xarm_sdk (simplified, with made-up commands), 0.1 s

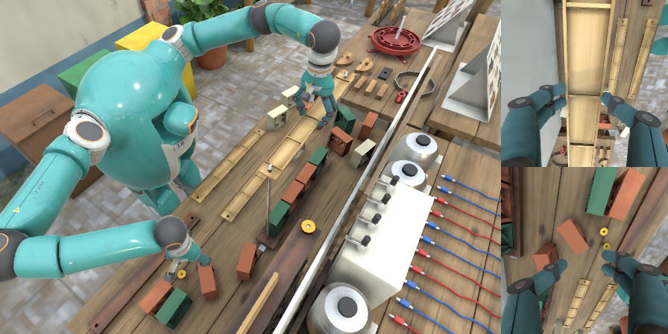R 349 -347 232, -4 8 -100, -99 -13 3, 50, tips 0 -34 145, 12 33 146, -12 33 146. L 546 104 464, 4 -1 -100, -98 22 -4, 48, tips 0 32 145, 12 -33 146, -12 -33 146. Base. Camera 636 -539 1049, -25 55 -80, 92 39 -3
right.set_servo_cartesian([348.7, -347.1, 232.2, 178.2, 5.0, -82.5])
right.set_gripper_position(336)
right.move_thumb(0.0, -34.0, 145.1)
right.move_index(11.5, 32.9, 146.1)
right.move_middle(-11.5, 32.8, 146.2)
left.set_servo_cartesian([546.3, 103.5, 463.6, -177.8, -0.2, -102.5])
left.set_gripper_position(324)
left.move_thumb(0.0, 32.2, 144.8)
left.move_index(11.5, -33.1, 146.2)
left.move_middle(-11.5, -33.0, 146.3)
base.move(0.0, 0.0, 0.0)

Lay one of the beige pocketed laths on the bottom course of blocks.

right.set_servo_cartesian([348.7, -346.9, 231.7, 178.1, 5.0, -82.5])
right.set_gripper_position(335)
right.move_thumb(0.0, -33.5, 145.1)
right.move_index(11.5, 32.7, 146.2)
right.move_middle(-11.5, 32.6, 146.2)
left.set_servo_cartesian([547.1, 103.9, 424.6, -178.2, -0.6, -102.5])
left.set_gripper_position(226)
left.move_thumb(0.0, 10.3, 138.1)
left.move_index(11.5, -14.3, 142.1)
left.move_middle(-11.5, -15.1, 142.3)
base.move(0.0, 0.1, 0.0)
